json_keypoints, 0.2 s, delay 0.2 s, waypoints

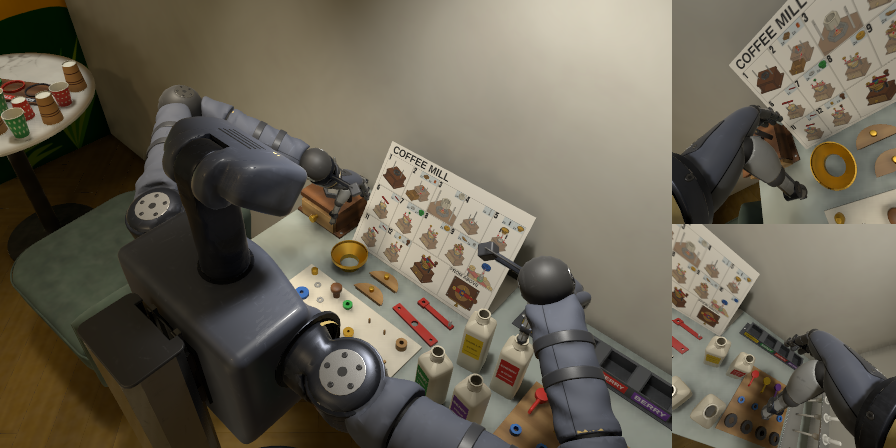R 440 -329 1140, 0 0 -100, 100 0 0, 96, tips 15 -12 123, 21 106 124, 4 106 125, -13 107 122, -28 104 102. L 547 226 972, 0 2 -100, -100 -4 0, 96, tips 15 16 120, 21 -107 123, 4 -110 122, -12 -113 118, -28 -108 100. Base. Camera -221 -497 1939, 51 51 -70, 70 -71 -1
{"right": {"points": [440.2, -329.3, 1259.8, 382.1, -329.2, 1139.8, 498.1, -329.2, 1139.8], "thumb": [14.9, -12.0, 123.1], "index": [21.1, 105.6, 124.2], "middle": [3.9, 106.3, 125.3], "ring": [-12.5, 106.7, 121.6], "little": [-28.1, 104.4, 102.2]}, "left": {"points": [547.2, 223.3, 1092.0, 489.5, 223.8, 971.9, 605.4, 228.5, 972.2], "thumb": [14.9, 15.7, 120.5], "index": [20.7, -107.5, 122.7], "middle": [4.4, -109.7, 122.4], "ring": [-12.1, -113.1, 118.4], "little": [-27.8, -107.6, 100.0]}, "base": [0.0, 0.0, 0.000]}

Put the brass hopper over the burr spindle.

{"right": {"points": [439.8, -328.9, 1260.0, 381.8, -328.8, 1140.0, 497.8, -328.8, 1139.9]}, "left": {"points": [523.0, 199.5, 1022.0, 464.5, 200.0, 902.3, 580.4, 203.3, 901.8], "thumb": [15.0, 19.0, 119.8], "index": [20.7, -112.0, 121.3], "middle": [4.3, -112.9, 121.0], "ring": [-12.2, -113.0, 118.4], "little": [-28.6, -110.3, 98.0]}}
